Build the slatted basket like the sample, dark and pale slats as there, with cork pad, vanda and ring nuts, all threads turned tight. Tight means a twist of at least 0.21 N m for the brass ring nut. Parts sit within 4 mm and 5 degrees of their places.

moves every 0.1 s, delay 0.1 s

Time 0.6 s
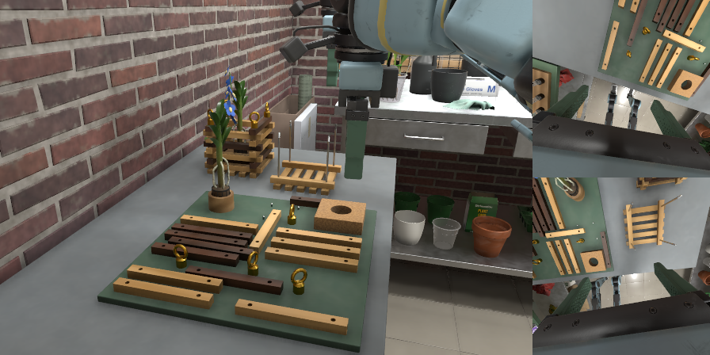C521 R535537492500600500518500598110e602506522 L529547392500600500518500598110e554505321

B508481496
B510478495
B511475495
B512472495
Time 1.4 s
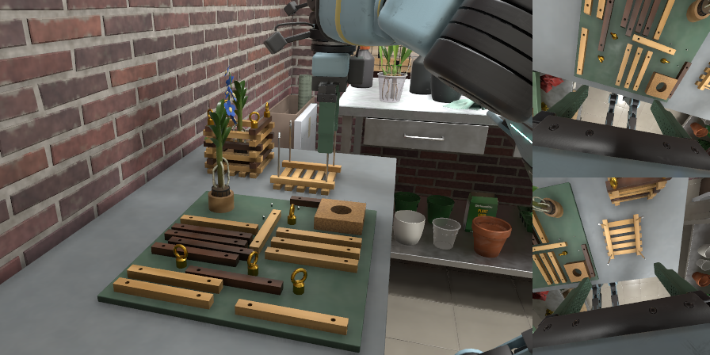C521 R533537518500600500521500598110e601506546 L524547418500600500521500598110e547505346

B516462492
B516462492
B516462492
B517462492
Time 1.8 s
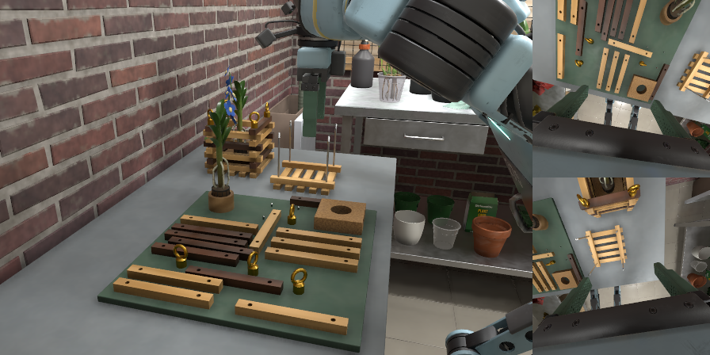C521 R532537538500600500523500597110e600506564 L520547439500600500523500597110e542505366

B517462492
B516463492
B515463492
B515465493
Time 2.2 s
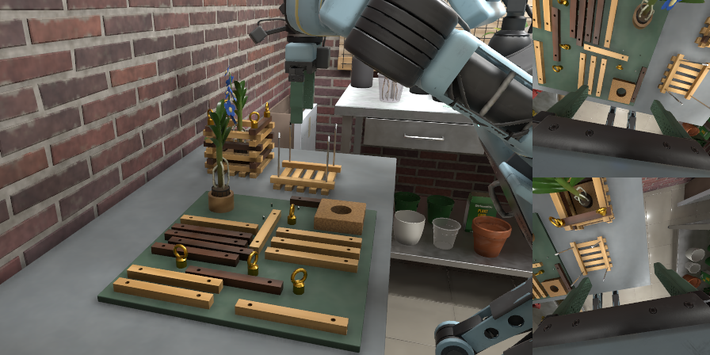C521 R531537556500600500525500597110e600506583 L517547457500600500525500597110e537505386

B514467494
B513470494
B512472494
B511474494
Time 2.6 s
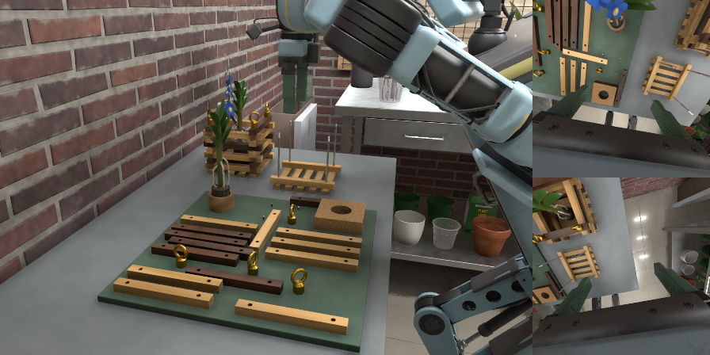C521 R531537577500600500527500596110e601506600 L515547478500600500527500596110e534505404

B510478495
B508481496
B507484497
B505488498
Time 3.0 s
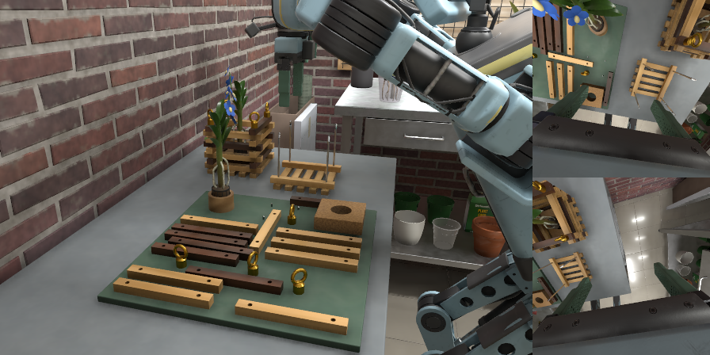C521 R531537590500600499529500596110e601506611 L513547491500600500529500596110e531505417

B504492499
B502496499
hold
hold
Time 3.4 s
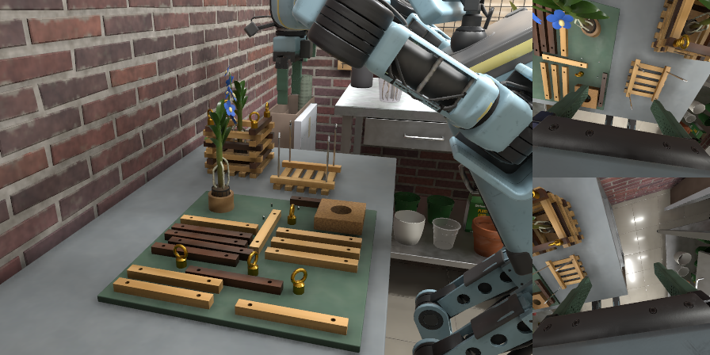C521 R531537594500600499529500596110e601506616 L513547496500600500529500596110e530505421

L498504489500500500490
L494510477500500500469
L490516462
L488520450500500500465e505516455
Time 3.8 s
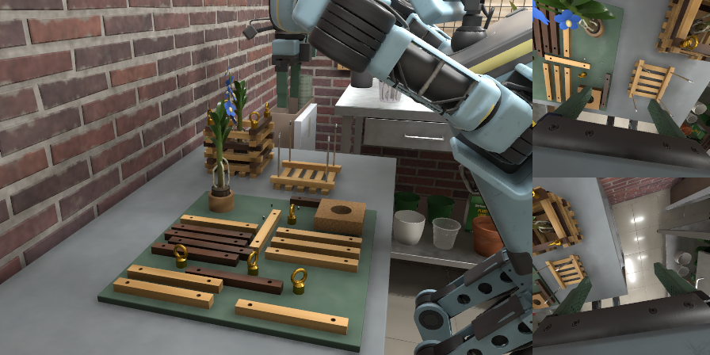C521 R531537594500600500529500596110e601506616 L512549491500600500529500596092e530507417

L486523443e509518451
L486523442500499500475e512520452
L486523443e515522454
L486523443500500500486e517523458
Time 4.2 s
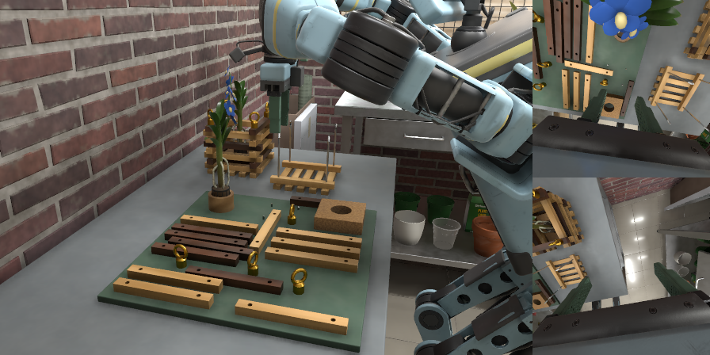C521 R531537594500600500529500596110e601506616 L507557470500600500529500596050e534515396

L486524442e519523461
L486524442499499500496e521522464
L486524442e521521469
L486523443e522520472
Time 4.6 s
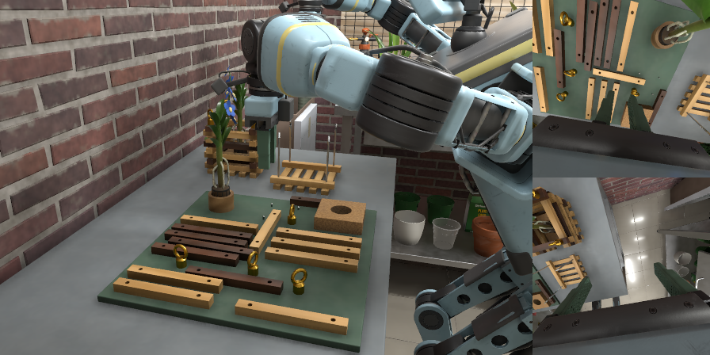C521 R531537594500600500529500596110e601506616 L501568445500600501529499596025e542525378

L486523442e522519475
L486524442
L486524445
L487524450
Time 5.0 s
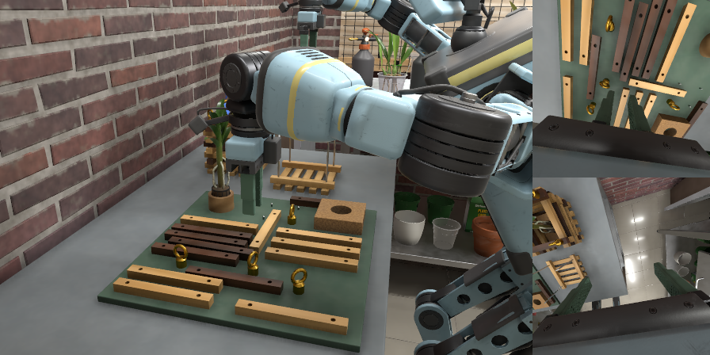C521 R531537594500600500529500596110e601506616 L494579417500600500528500596025e552534367

L491523467
L496521485
L499513496
L500504499500499500500
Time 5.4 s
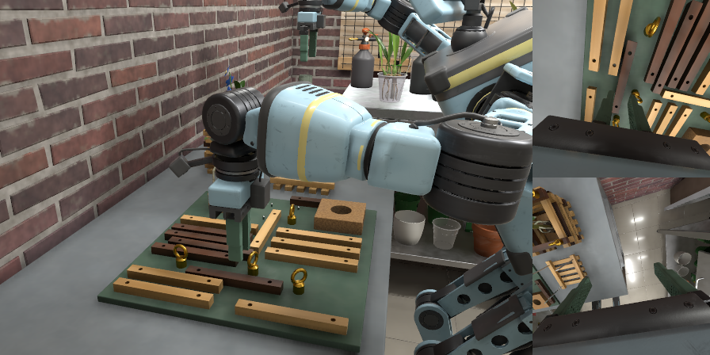C521 R531537594500600500529500596110e601506616 L490590401500600500528500596025e556539363

hold
hold
L499507500500500500487
L499514500500501500475
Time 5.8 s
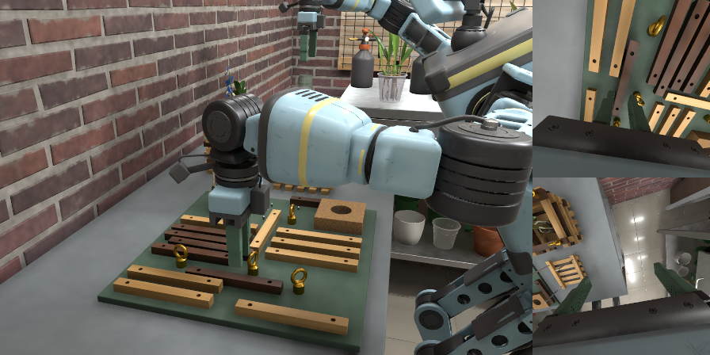C521 R531537594500600500529500596110e601506616 L490591401500600500527500596025e557540363

L499517499
L499516499
L500510500
L500504500
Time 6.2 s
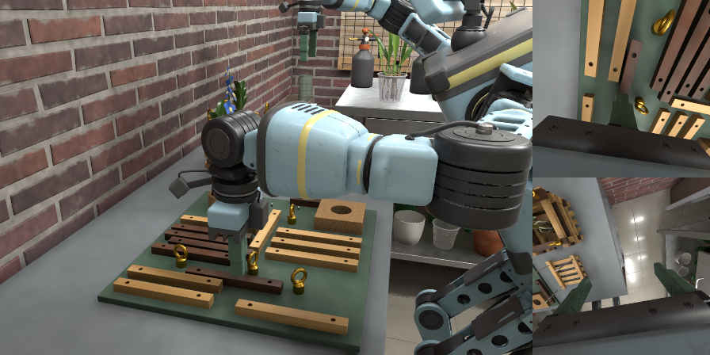C521 R531537594500600500529500596110e601506616 L489597401500600500528500596000e556541363

L500505500
L500508500
L500506500
L500506499
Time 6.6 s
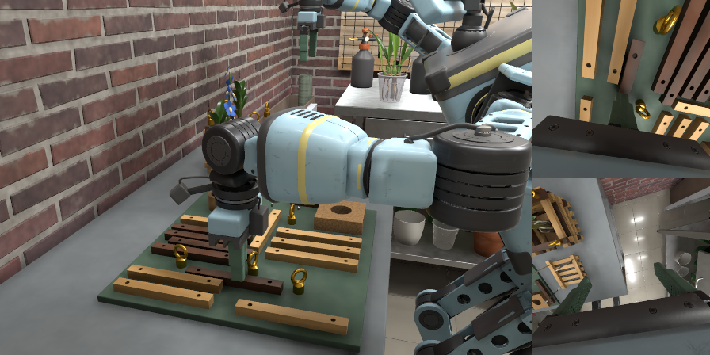C521 R531537594500600500529500596110e601506616 L489599401500600500528500596000e556541363

L499506496
L498506493
L498502494
L500497497500500500525
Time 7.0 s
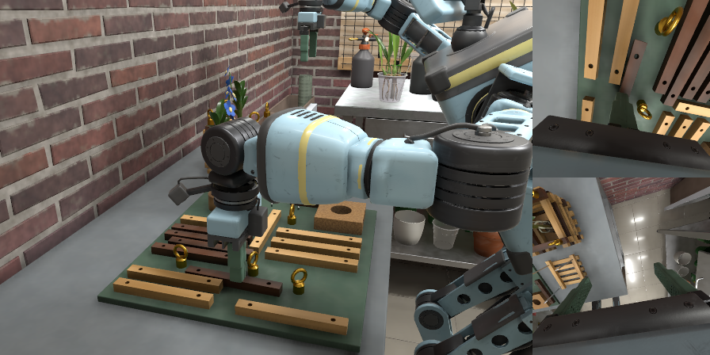C521 R532537594500600500529500596110e601506616 L489599400500600500528500596000e556541363

L501495500
L501494503
hold
hold
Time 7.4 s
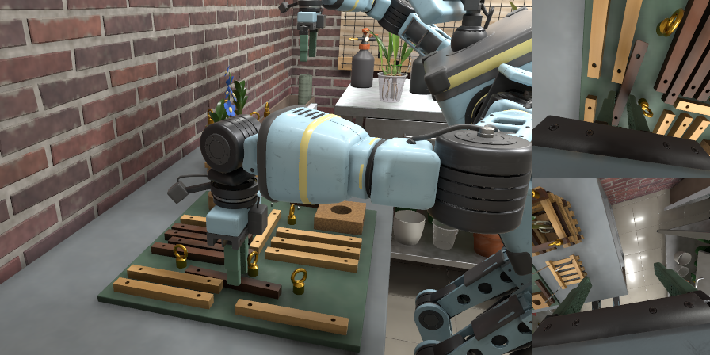C521 R531537594500600500529500596110e601506616 L489598399500600500528500596025e557541362

hold
L500503500500504500500
L500507501500507500500
L500510501
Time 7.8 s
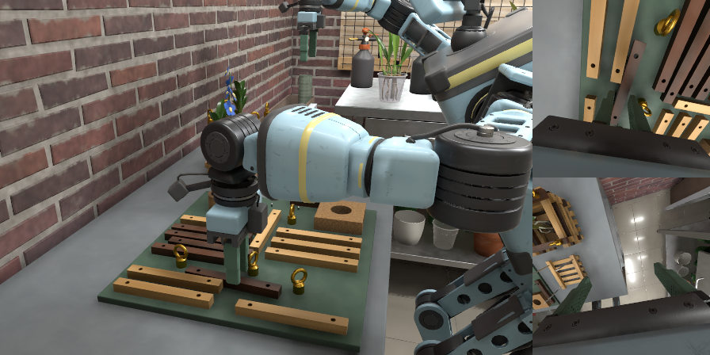C521 R531537594500600500529500596110e601506616 L489598400500600500530500595025e557541362

Re501500500 L500511500e499498501
L500507500
L500501500
hold
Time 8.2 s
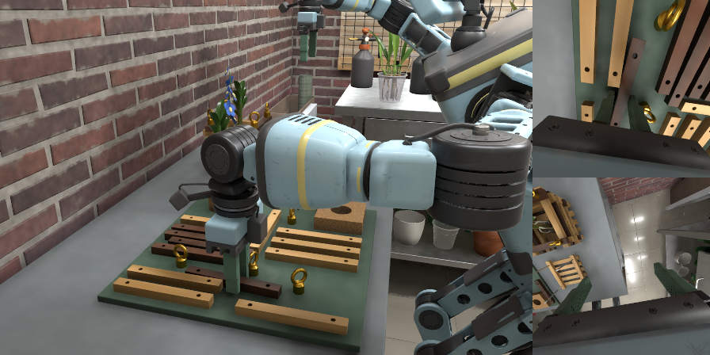C521 R531537594500600500529500596110e601506616 L489602400500600500534500594025e556541363

hold
L500501500500501500475
hold
L500500500
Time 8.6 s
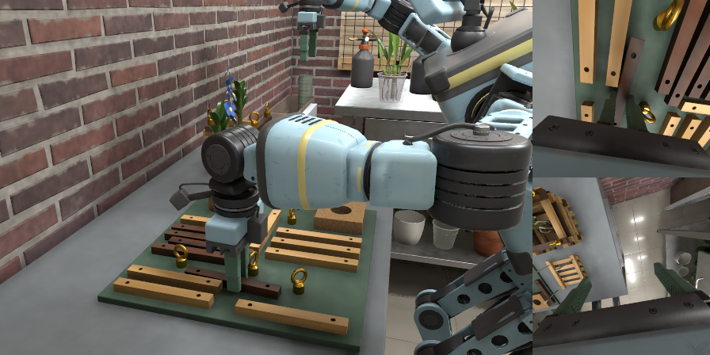C521 R531537594500600500529500596110e601506616 L489602400500600500535500594017e556541363

hold
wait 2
L500490500
L501478501500499500500
L503465506500497500500
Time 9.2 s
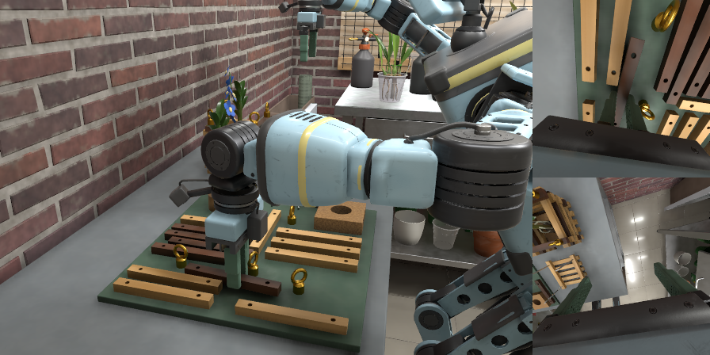C521 R531537594500600500529500596110e601506616 L489599400500600500535500594017e557541362

L507458514500494500500
L513461527500490500500
L518468539500485499500
L522476547500482499500e489486510
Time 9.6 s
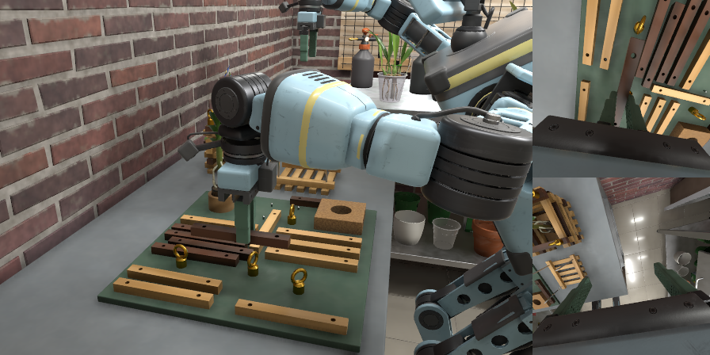C521 R531537594500600500529500596110e601506616 L493583409499600500523500597017e556538363

L524481551500480499500e487485512
L525482552500480500500e485484515
L524483552500480500500e482483519
L524483552501479500500e481482522
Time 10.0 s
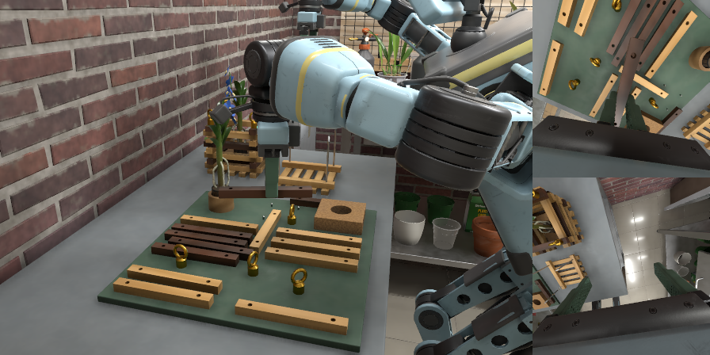C521 R531537594500600500529500596110e601506616 L504574430499600499494501600017e550531368

L525483552501479500500e481480525
L525483551501480500500e481477530
L525483552500479499500e482473533
L524483552500479499500
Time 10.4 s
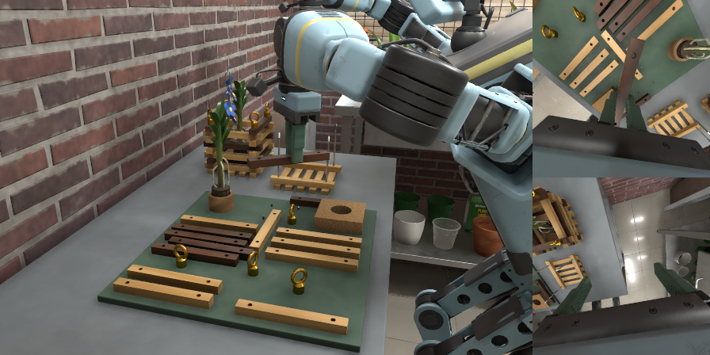C521 R531537594501600500529500596110e601506616 L513567450499600500467500594017e542522379

L524485552501479500500
L525488553501479500500e482485544
L525491553501479500500e485485545
L525496554501479500500e489482549
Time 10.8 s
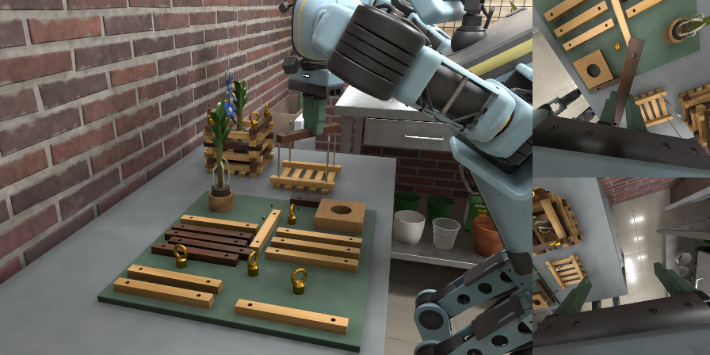C521 R531537594500600500529500596110e601506616 L524560473500600500439500580017e534512397

L525499554500478500500e492483552
L525505553500478500500e490495554
L525509553501479500500e493498554
L524511551501480500500e499495553
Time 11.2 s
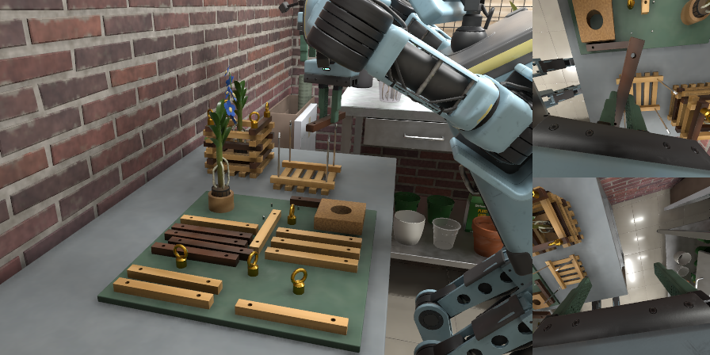C521 R531537594500600500529500596110e601506616 L537561500500600499415500553017e530506420

L522512545501481500500e504493548
L516512534501485500500
L510509522501491500500
L505505511500496500500
